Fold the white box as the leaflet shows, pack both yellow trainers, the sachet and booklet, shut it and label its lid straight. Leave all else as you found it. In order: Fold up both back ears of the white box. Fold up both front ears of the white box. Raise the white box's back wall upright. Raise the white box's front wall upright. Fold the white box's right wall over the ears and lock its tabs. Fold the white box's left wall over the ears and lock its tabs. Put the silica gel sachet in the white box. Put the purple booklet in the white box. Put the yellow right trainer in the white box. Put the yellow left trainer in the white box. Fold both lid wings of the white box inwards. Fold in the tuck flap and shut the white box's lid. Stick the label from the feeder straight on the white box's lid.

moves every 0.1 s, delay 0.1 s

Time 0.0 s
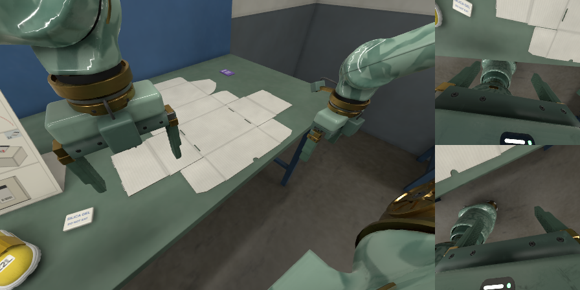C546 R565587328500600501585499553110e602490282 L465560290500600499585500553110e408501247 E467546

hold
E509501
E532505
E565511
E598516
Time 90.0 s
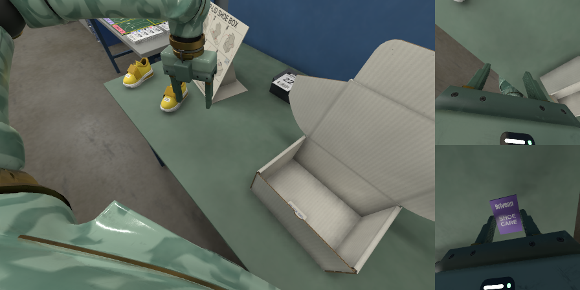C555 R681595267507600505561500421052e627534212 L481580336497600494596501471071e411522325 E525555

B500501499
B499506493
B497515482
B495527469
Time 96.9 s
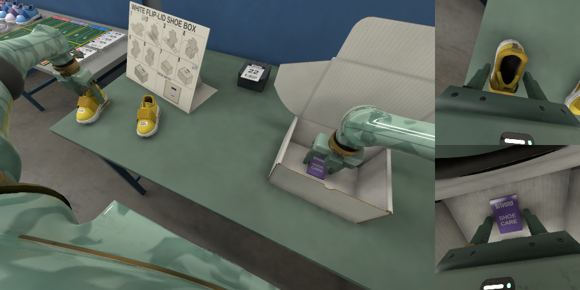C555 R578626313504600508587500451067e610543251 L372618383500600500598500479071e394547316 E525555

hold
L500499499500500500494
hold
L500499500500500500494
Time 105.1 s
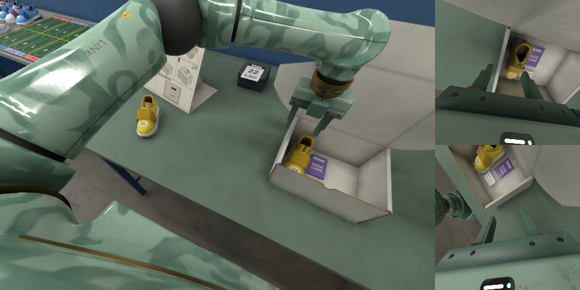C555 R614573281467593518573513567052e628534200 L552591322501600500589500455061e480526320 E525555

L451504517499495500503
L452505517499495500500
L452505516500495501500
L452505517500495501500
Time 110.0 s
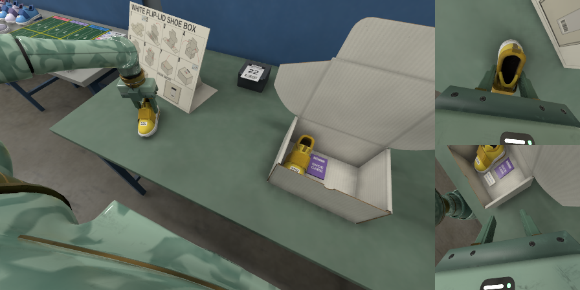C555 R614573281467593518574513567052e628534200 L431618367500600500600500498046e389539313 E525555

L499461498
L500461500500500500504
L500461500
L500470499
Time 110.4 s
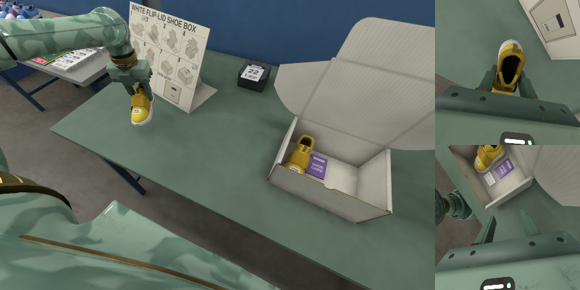C555 R614573281467593518574513567052e628534200 L431603367500600500600500498045e387535311 E525555

L500486499
L500497500
hold
hold
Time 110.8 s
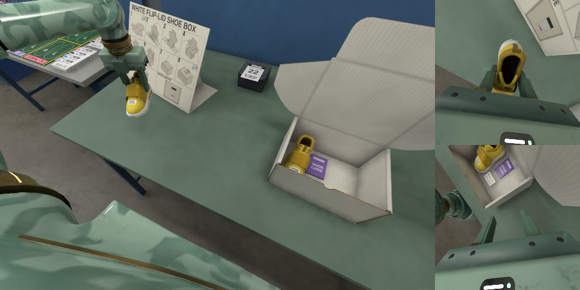C555 R614573281467593518574513567052e628534200 L431593367500600500600500498044e387533311 E525555

B499497499
B496490497
B492480494
B488470490
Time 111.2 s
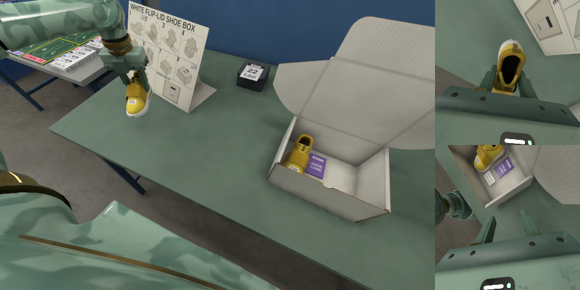C555 R614573281468593518574513567052e628534199 L432594367500600500600500498044e387533310 E525555

B484462487
L501498498 B483459487
B483459487
B484462488
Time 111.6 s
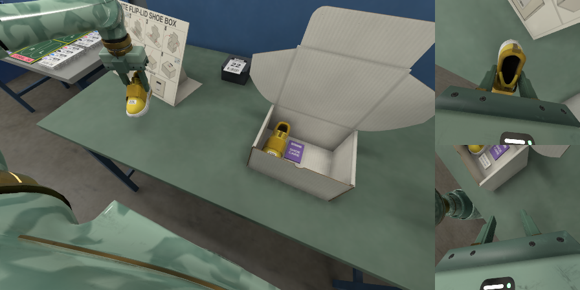C555 R614573281467593518574513567052e629534197 L431593367500600500600500498044e389533309 E525555

B487469490
B491478492
B495487495
hold
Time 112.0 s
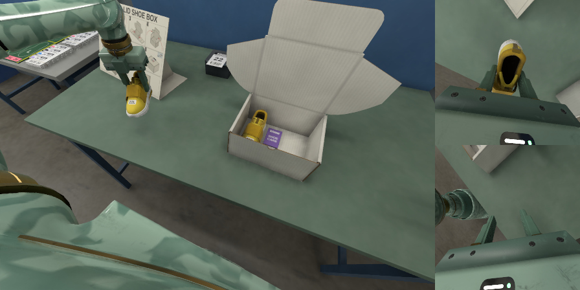C555 R613574281467593519573513567052e627534201 L431593367500600500600500498044e386533311 E525555

hold
hold
hold
hold
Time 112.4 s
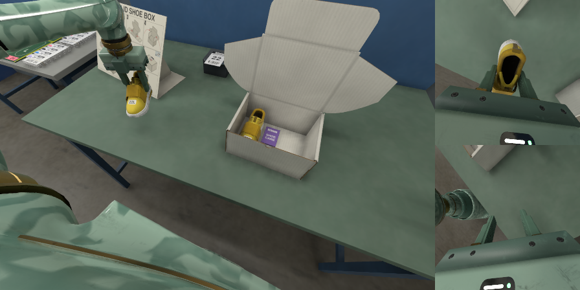C555 R614573281467593518574513567052e628534200 L431593367500600500600500498044e387533310 E525555

hold
hold
L520495494500502500500
L542491489500504500500
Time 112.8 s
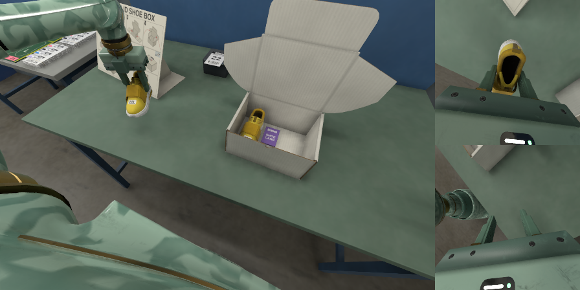C555 R614573281467593518574513567052e628534200 L431593367500600500600500498044e387533310 E525555

L550489487500505500500
L549490487500505500500
L548490487500504499500
L548490487500504499500
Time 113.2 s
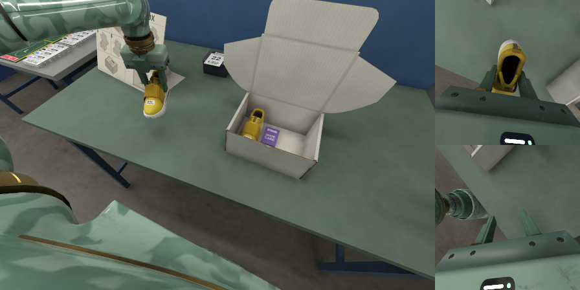C555 R614574281467593518574513567052e628534200 L451589362499600500600501491044e395530317 E525555

L549490487499505500500
L549490487500505500500
L549490487500505499500e533487513
L547490487500505499500
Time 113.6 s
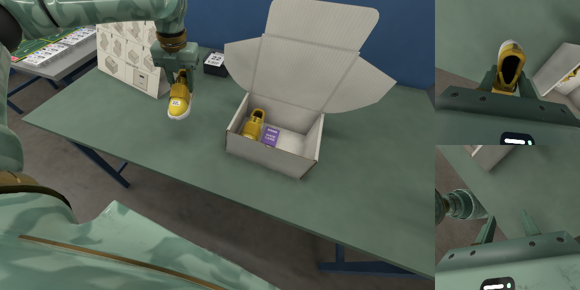C555 R614573281467593518574513567052e628534200 L472585357499600500599501484044e408526324 E525555

L548491487500505500500
L549493487500504500500
L549495487500504499500
L548497487500505499500
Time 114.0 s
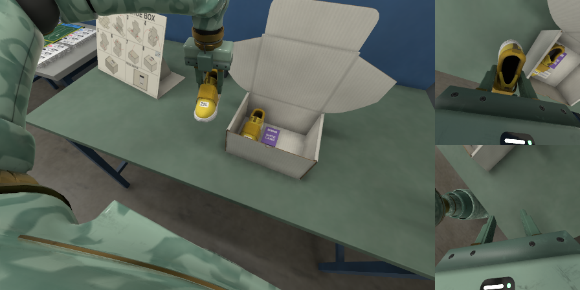C555 R614573281467593518574513567052e628534200 L491582352499600500598501478044e426522329 E525555

L548498487500505500500
L549499487500505500500
L549500487500504499500
L549500487500504499500
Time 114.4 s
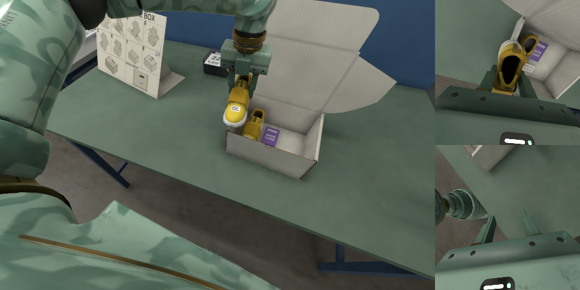C555 R614574281467593518574513567052e628534200 L515581345499600500596501471044e445520330 E525555

L548500488501505499500
L548501488501505499500
L549501488500505499500
L548501488500505500500
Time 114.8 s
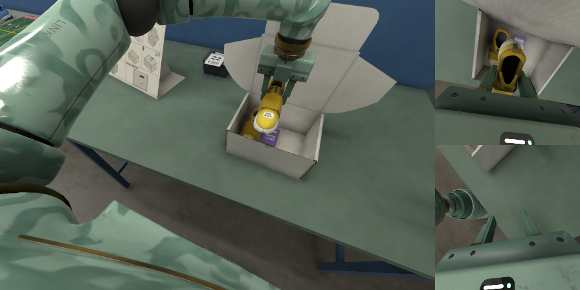C555 R614574281467593518574513567052e628534200 L537582340500600500593500464044e466522326 E525555

L543505489501504500500
L536511491501503499500
L521524495
L508536499
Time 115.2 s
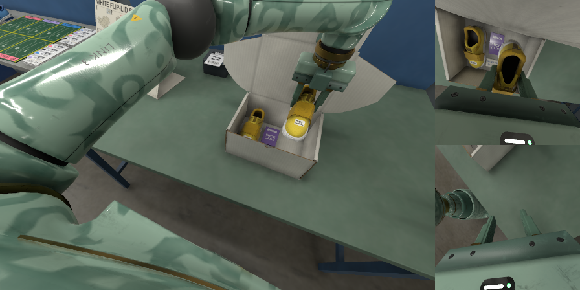C555 R614574281467593518574513567052e627534200 L556585335500600499591500458044e486527316 E525555

L501542501
L499543501
L499543501
L500541500
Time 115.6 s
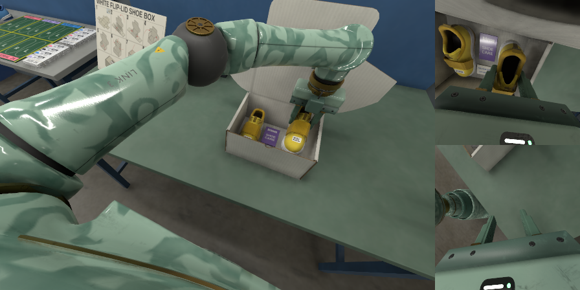C555 R614574281467593518574513567052e628534200 L558600334500600500591500458044e489538315 E525555

L500531500
L499520500
L499509500
L499502500500501500516
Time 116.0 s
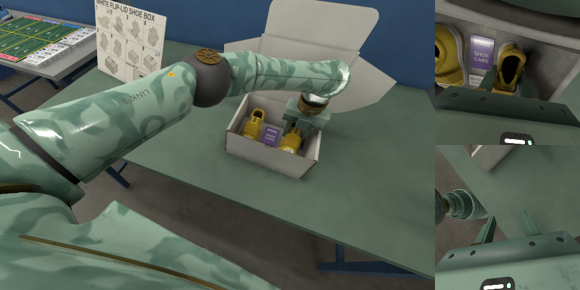C555 R614574281467593518574513567052e627534200 L558617334500600500591500458044e490547313 E525555

hold
hold
hold
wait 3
R497492520505498501497 L500477499e497483504
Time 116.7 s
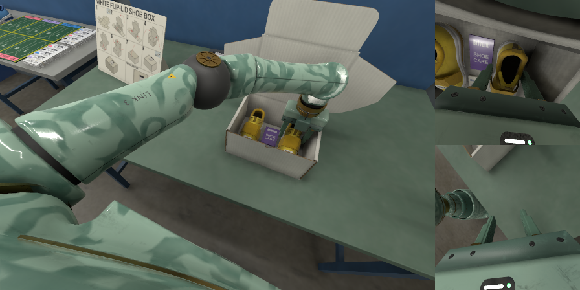C555 R614574281467593518574513567052e628534200 L558617335500600500590500457060e491547313 E525555

R494485541510495503500 L500455499
R492483549511494503500 L499447500
R492484548512495503496 L498449499500500500500
R493483548512495503500 L493452501501502499500
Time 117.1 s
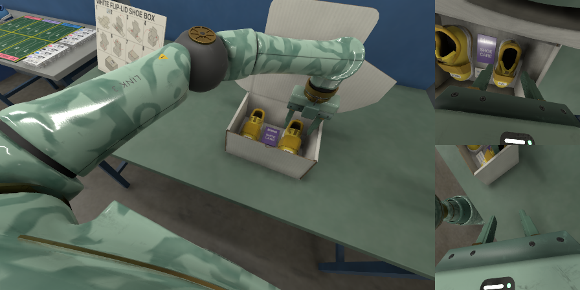C555 R612569295463589526569508572049e627533210 L558602334500600500590500457060e489537315 E525555

R493483549512494503500 L485459503502506497497
R492482550512494503500 L473469506503510495500
R492482550512495503497 L464477509504514494500e448483524
R492483548512495503500 L461480510505516493500
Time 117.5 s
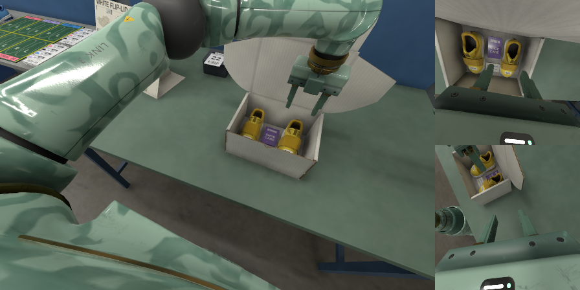C555 R609562317456582537562498578045e623533227 L552585336505600503586497450057e477527322 E525555

R493484545512495503500 L460480510505516493500
R496490529508497502500 L460482510505516493500
L460482510505516492496
R500498500 L461481509505516493500
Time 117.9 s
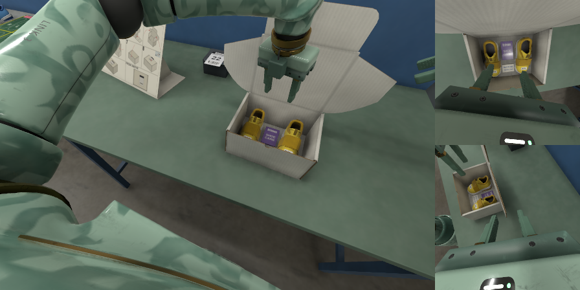C555 R607556334450574545557489582042e617533241 L535576341518598509572493431057e453523329 E525555

R500498499 L461481509505516493495
L461481510505516493500
L460482511505516493500
L461482510505516493500
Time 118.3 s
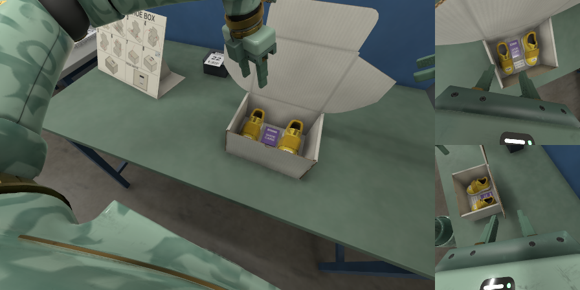C555 R607556335450574546557488581042e617534242 L518568345531594510552492415052e430526330 E525555

L461481510505516493496
L463482512505516493500
L466484514505516492500
L474487518505515492500
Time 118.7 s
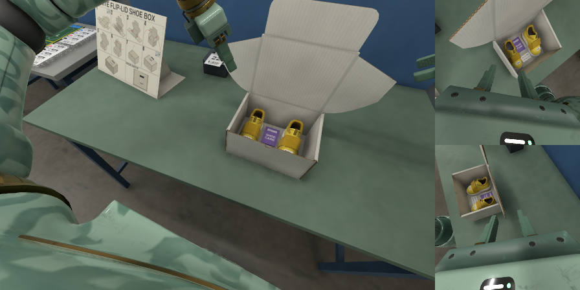C555 R607556335450574546557488581042e617534242 L501560350544589508529495404048e410530326 E525555

L482490523505515493497
L490493529505516493500
L497497534506516493500
L504499538506515493500
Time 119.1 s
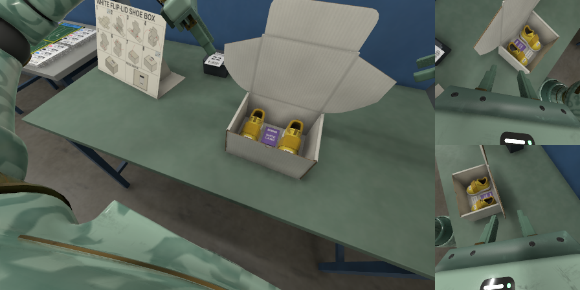C555 R607556335450574546557488581042e617534242 L493555361556583502505499400045e404534323 E525555

L509501541506515493497
L511502543506515492500
L511502540506514493500
L507502524504509496500
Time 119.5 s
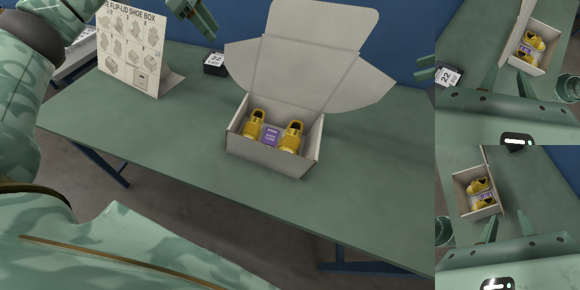C555 R607556335450574546557488581042e617534242 L495555376564577495484507401042e417538328 E525555

hold
hold
hold
hold
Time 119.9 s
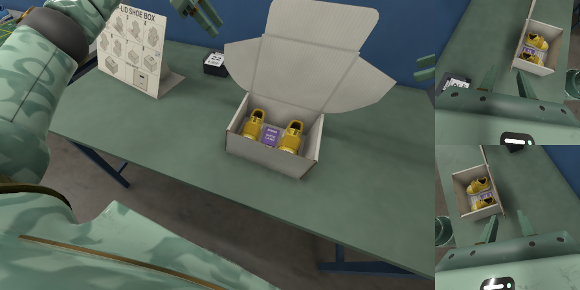C555 R607556335450574546557488581042e617533242 L497556385567573491474512404042e425537331 E525555

hold
R500499499
hold
hold
R501499499 L500499500
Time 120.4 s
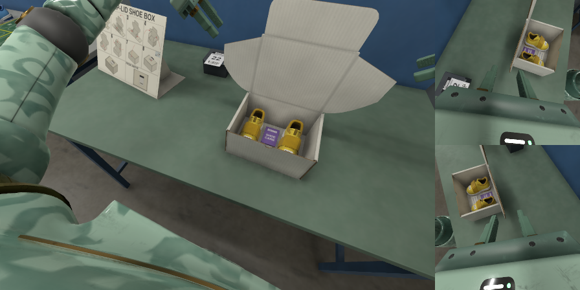C555 R607556334450574546557488581042e617533242 L497556385567574491474512404042e425537330 E525555

hold
hold
R490511503497495501494 L509511495497505502494
R481522507493490503500 L518523490493510504500
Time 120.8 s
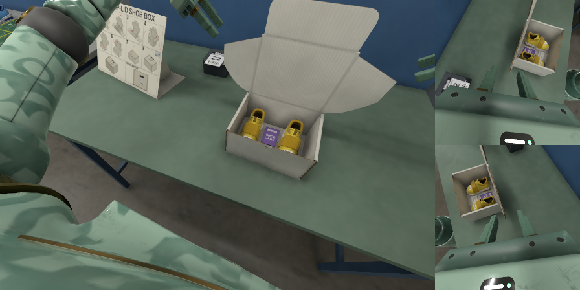C555 R607556334450574546557488581042e617533242 L497556385567574491474512404042e425537330 E525555

R478528511491489503494e474512535 L522529490492511504500
R479526510492490503500e470513536 L521526491493510504494
R486515504495494502494 L512514493496507503500
R495504500 L504503496498503501494
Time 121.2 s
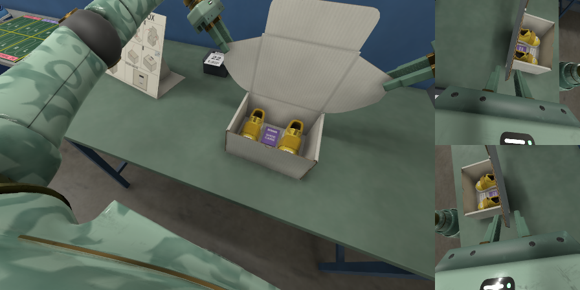C555 R598567338440575527543502590024e607538255 L507568380560575472458499409030e440539332 E525555

hold
R500500499500500499494 L499499500500499500494
R500500500
R500499500500500500494 L499499499500500500494
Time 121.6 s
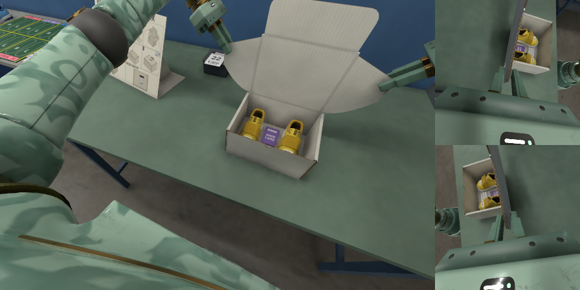C555 R598568339440576527543502590018e605538257 L507568380559575471458498409018e443538332 E525555

R500499499 L500499499
R500499499500500500496 L500499500501500500496
hold
R499499499500500500497 L499500499500500500497
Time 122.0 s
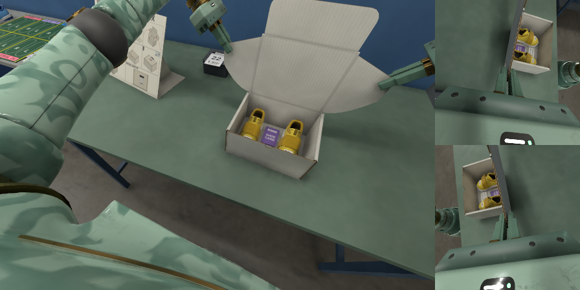C555 R598568339440576526543502590006e605538257 L507568380559576471458499409006e443538332 E525555

hold
R500500499501501500500 L500500499500499500500
R498500495501507500500 L498500495501493500500
R495499490501514499500 L496500490502486499500
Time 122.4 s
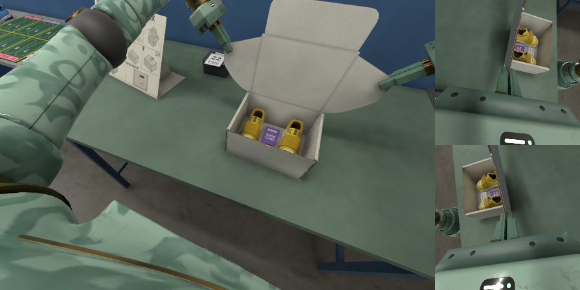C555 R598568338440576527543502590002e605538257 L507568380559575471458498409003e442538332 E525555

R492500486502517499504 L495500485502482499500
R490500485502518500500 L495500484502481498500
R490500486502518500500 L496500484501481498500
R489500487502518500500 L498500484501482498500e467508489
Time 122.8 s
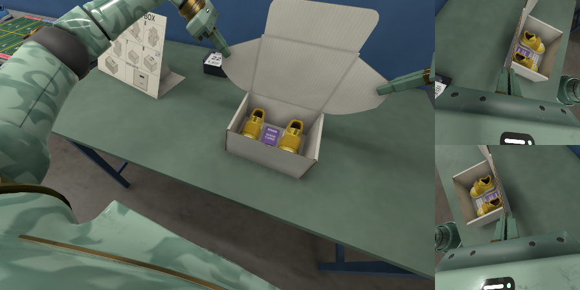C555 R594568333452576544566498575003e617543240 L505568374565576491484502401003e422544330 E525555

R488500489502518501500 L499500485501482498504
R487501489502518501500 L500500485501481498500
R487501490502518501500 L501500484501482498500
R487501491502518500500 L501501484501482498500
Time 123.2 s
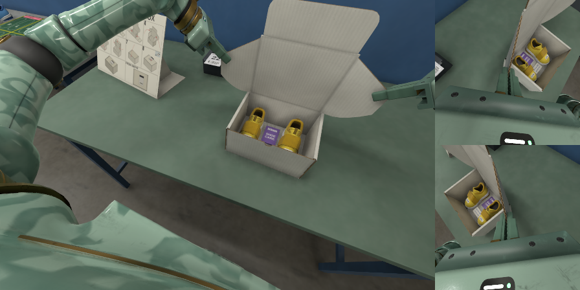C555 R590568329465574557583496556003e623544228 L504568368567574509509504401003e409546325 E525555

R486501492502517500500 L502501485501482498500
R486502492502517501500 L503501485501482498500
R486502493502518501500 L505501485501482498500
R486502495502518501500 L505501486501483497500
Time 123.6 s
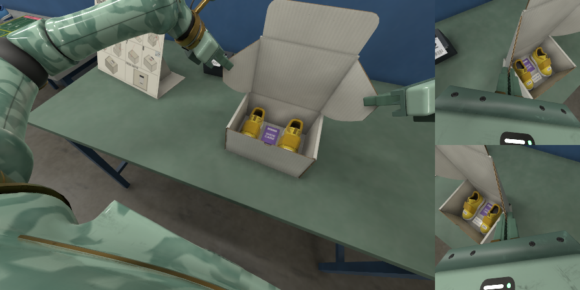C555 R584569325484571569596495528003e625542224 L505569361562571532540506409003e403545322 E525555

R486502496502517501500 L506502487500483497500
R486502497502518501500 L507502487500482498500
R485502498502518501500 L508502487500482498500
R485502498502518502500 L509502488500482497500
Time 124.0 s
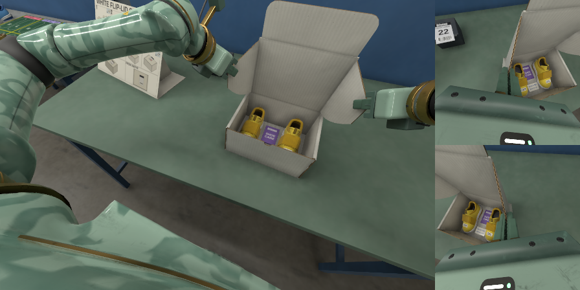C555 R578570323504568573600495499003e623542228 L508570355553569549564505424003e407545324 E525555

R486502499502517502500 L509502489501483496500
R486502500502517502500 L510502490501483496500
R485504500504517501500 L509504489502482496500
R485507499507517500500 L508507487504483495500
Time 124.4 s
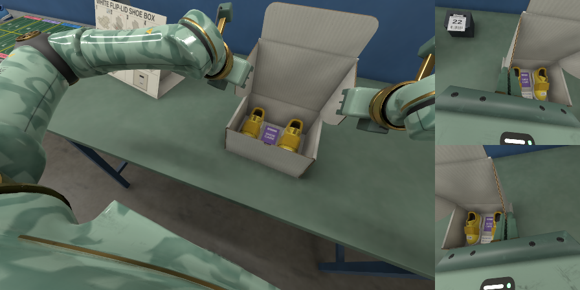C555 R572570323523565572596498472003e618541239 L512571350541565564583503444003e417546328 E525555

R486510496510515499500e483505524 L506510487506486493500
R487513494512512498500 L504513486509488492500
R489515492513508497500 L501516487511492492500
R491518490514505496500 L499518487513495492500
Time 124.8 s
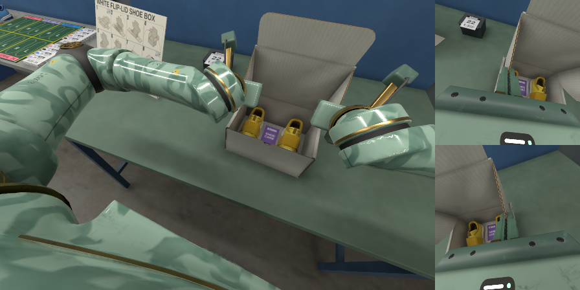C555 R566575321540551576588501453003e611544250 L514576345533551580593498463003e429551330 E525555

R493520490515502495500 L497520488514498492500e503526494
R495521490516501494500 L496521490515499493500e499523494
R496521491516501494500e493537493 L496522491515500493500
R497522492515500494500e493538490 L496522493515500493500e499525490
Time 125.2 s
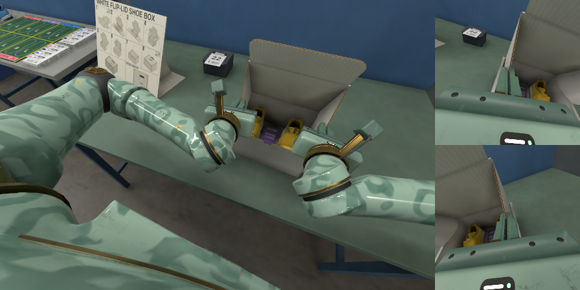C555 R563583317546527585587505451003e607557252 L513584340536526590593495464003e431562328 E525555

R498520494513500495500e494532490 L497520494513500494500e498527489
R499516496511500496500e494526491 L498516496511499495500e498524489
R499509497507500498500e496515493 L499509498506499497500e498514492
L499503499
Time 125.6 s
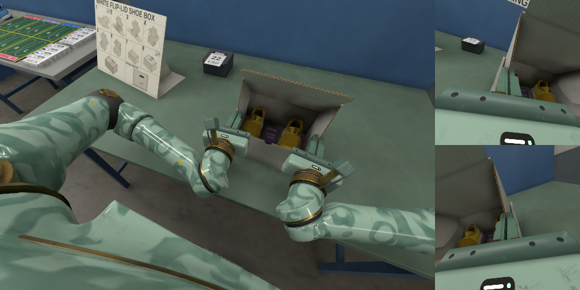C555 R562591315547506588588506453003e604570248 L512592337537505593593494463003e430573323 E525555

hold
hold
R500500500500500501519
hold
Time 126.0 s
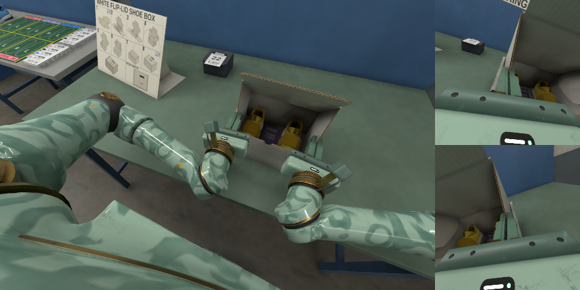C555 R562592315547505588588506452003e603572247 L512592337537505593593494463003e430574322 E525555

hold
hold
R500500498
R495499485500500499500e498517489
R490497470500501497500e496533477
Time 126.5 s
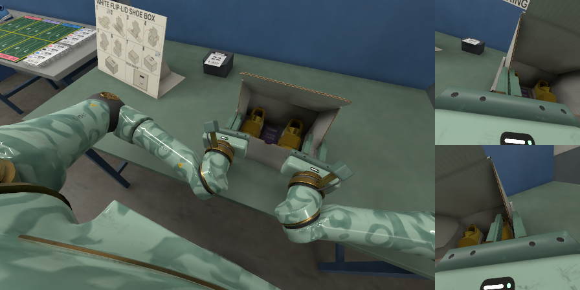C555 R562592315547506588588507452022e603572247 L512592337537505593593494463003e430574322 E525555

R503496470499501493500e504524471
R522496480498500487503e518499474
R530497493494498486500e526476484
R528497502489496488503e527462493
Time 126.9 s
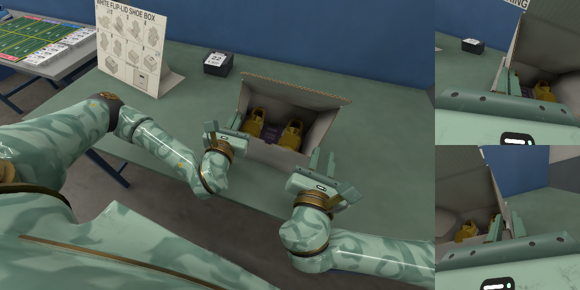C555 R562591304548504588588499452022e606579236 L512592337537505593593494463003e430574322 E525555

R525497507487495490500
R524497509486494491500
R524496509485494491500
R524496509485494491504
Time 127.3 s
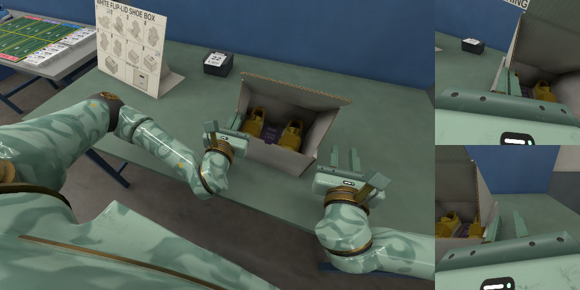C555 R576589306542512590589474462026e617561233 L512592337537505593593494463003e430574322 E525555

R522494509485495492500e512457491
R518491509486495492500e508460492
R513488509485493492500e505462491
R509486508485493493504e504463491
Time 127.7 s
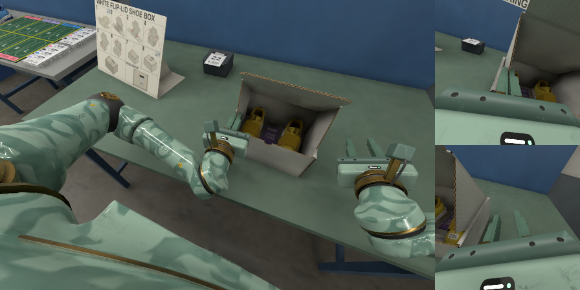C555 R585587310537526589587456477030e623543229 L512592337537505593593494463003e430574322 E525555

R505483508485492494500
R501481508485492494500
R497479507485492494500
R494477507484492495505
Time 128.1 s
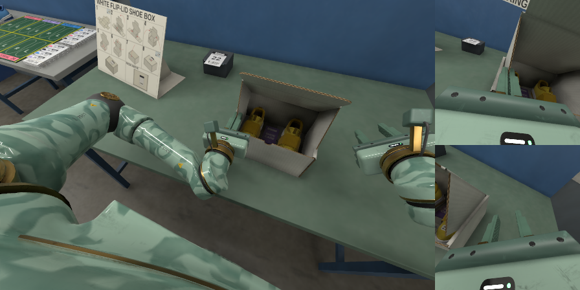C555 R588581313531541586584446496034e623528226 L512592338537505593593494463003e430574322 E525555

R493476508484492495500
R494476508485492495500e487461502
R494476507485492495500
R494477507485492494504
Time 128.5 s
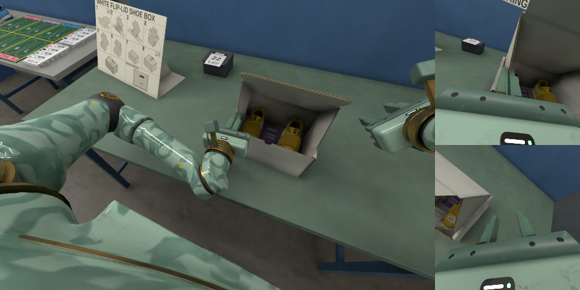C555 R585569317523560576578441522039e619511226 L512592337537505593593494463003e430574322 E525555

R492479507485491494500
R489480506484491495504
R485482506485492495500
R481483506486492495505
